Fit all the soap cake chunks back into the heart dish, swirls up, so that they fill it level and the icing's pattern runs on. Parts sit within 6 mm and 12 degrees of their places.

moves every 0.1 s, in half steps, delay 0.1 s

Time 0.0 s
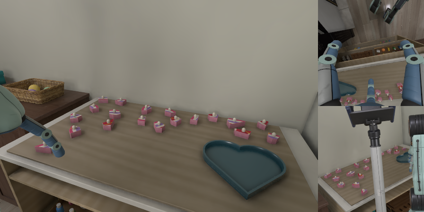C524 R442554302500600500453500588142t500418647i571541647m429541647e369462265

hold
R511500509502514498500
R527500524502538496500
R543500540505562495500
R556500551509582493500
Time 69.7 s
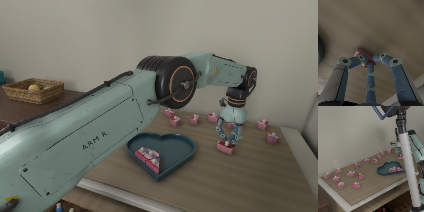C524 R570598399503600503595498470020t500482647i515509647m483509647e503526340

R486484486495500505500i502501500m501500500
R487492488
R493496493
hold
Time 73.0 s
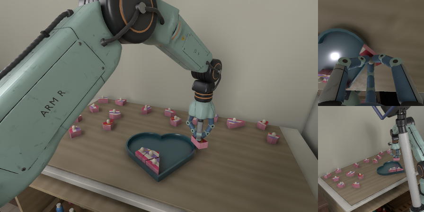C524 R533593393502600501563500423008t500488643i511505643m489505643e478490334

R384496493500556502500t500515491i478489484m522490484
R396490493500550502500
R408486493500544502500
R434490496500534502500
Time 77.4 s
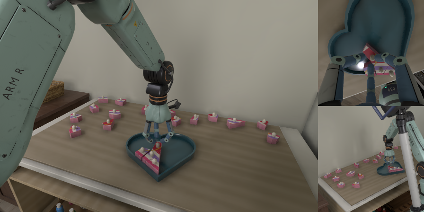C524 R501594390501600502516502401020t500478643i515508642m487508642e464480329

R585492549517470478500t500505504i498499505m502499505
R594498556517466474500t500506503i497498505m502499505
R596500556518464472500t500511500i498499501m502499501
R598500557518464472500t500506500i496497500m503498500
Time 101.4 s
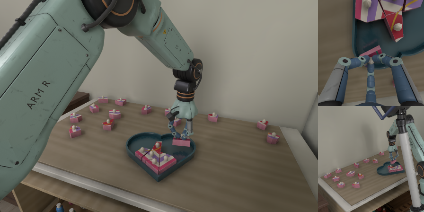C524 R523592392500600501448499585008t500488643i511505643m489506643e474486332

R493492461500426500500
R493498463500432500500m523489484
R494502467498440500500
R495502475498454500500
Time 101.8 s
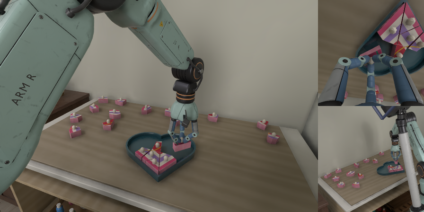C524 R521591384500600502414499552008t500488643i511505643m489506643e472483328

R496502485500470500500
R499502494500486500500
R500504498
hold
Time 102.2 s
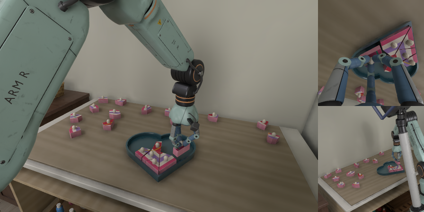C524 R521592381500600501404500529008t500488643i511505643m489506643e472481326

hold
hold
R498502498
R498504498502502500500i477490484
R500508498
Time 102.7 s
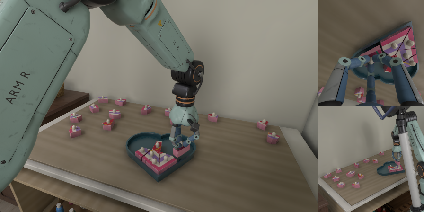C524 R521592380500600501404500529008t500488643i511505643m489506643e472481326

R502514500502502500500
R500522500
R500524498
R499522496
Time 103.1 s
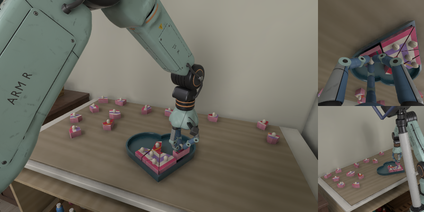C524 R521595380500600502405499531008t500488643i511506643m489506644e472482327

R499518492
R499510492
R501506494
hold
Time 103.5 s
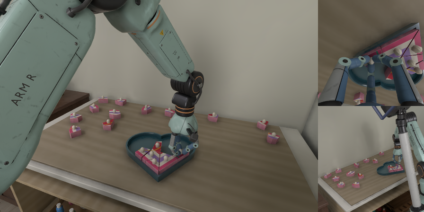C524 R521599379500600502405499530008t500489643i511506643m489506644e473483328

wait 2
Rt500507496i488494493m512494493
R500500496t500499500i499500500m501500500
Rt500498500i502501500m498501500
R500500498t500496500i503502500m497502500
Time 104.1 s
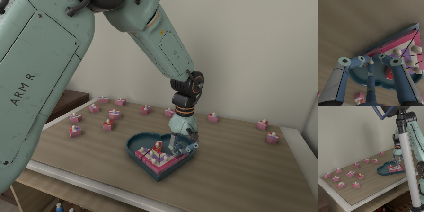C524 R521599379500600503405499530010t500487643i511507644m488507644e473483327

R500498498t500488501i510506501m491506501
R500494498t500484502i514508502m485508502
R500480500t500487502i512507502m487507502
R504470502500504500500t500503502i497498502m503498502
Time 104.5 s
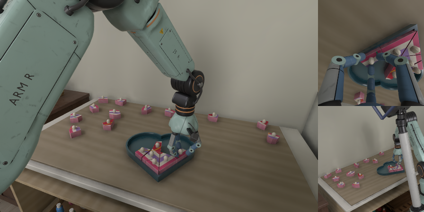C524 R521597379500600502405499531040t500472645i524514645m475514646e473482326

R521472507504520497500t500509501i492495501m509495501
R545480514507540491500t500510501i491495501m510494500
R562490520512556487500t500511500i489494500m512493499
R571496525516566486500t500503499i495497498m505497498
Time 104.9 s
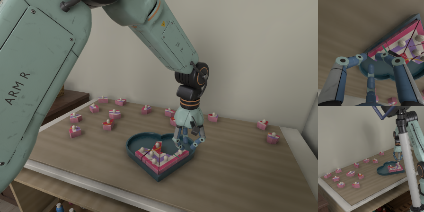C524 R529592382506600507417501555019t500483647i515509647m485509647e474482326

R577500526520570486500t500511495i486492492m514492492
R577500526524568487500t500502499i496498498m503498499
R575500526526568489500t500509496i489493494m511494494
R576500524526568489500t500514493i483490489m517491489
